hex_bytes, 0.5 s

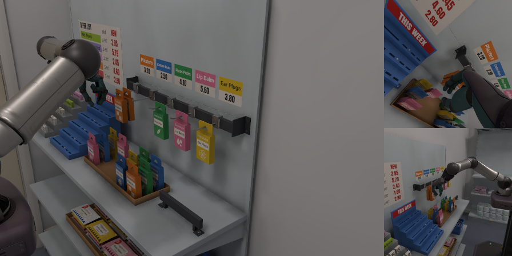R -341 398 1224, 21 96 -18, 78 -5 63, 14, tips 15 32 125, 23 61 125, 6 61 126, -10 41 64, -21 39 59. Base. Camera 642, 0 37 93, 100 -1 0

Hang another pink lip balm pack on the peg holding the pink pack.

9E971DB5B82C81A84BD9F8008008008008008008008008008007F581C7FA7FF80C800800800
